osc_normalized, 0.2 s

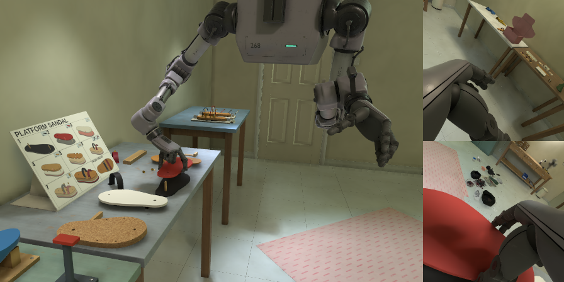R 154 -360 83, -2 5 -100, -26 97 5, 88, tips 15 -5 125, 25 101 126, 5 96 125, -12 43 55, -28 40 51. L 407 310 352, 84 -29 -45, -22 -95 20, 96, tips 15 12 123, 26 -105 124, 5 -106 125, -16 -106 122, -40 -102 103. Base. Camera 1162 351 526, -85 -45 -26, -48 88 3

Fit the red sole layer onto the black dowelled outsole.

[0.000, 0.000, 0.000, 0.000, 0.000, 0.000, -0.53, 0.000, 0.000, 0.000, 0.000, 0.000, 0.000, 0.000, 0.000, 0.000, 0.000, 0.000, 0.000, 0.000, 0.000, 0.000, 0.000, 0.000, 0.000, 0.000, 0.000, 0.000, -1.00, 0.000, 0.000, 0.000, 0.000, 0.000, 0.000, 0.000, 0.000, 0.000, 0.000, 0.000, 0.000, 0.000, 0.000, 0.000, -0.004, -0.018, 0.026]
